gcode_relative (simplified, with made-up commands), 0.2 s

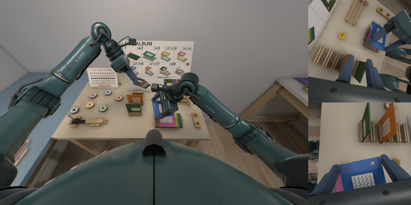R 406 -9 895, 16 50 -85, 95 16 27, 90. L 500 87 991, -16 -50 -85, -95 -16 27, 26. Base. Head 0 50. Camera 107 0 1294, 64 0 -76, 0 -100 0

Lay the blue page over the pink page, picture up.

T1 G91 G1 X-4.3 Y-2.9 Z-11.8 A-1.8 B6.0 C-4.2 S83.6
T2 G91 G1 X-1.4 Y15.4 Z-4.0 A2.1 B-6.2 C-4.4 S25.9
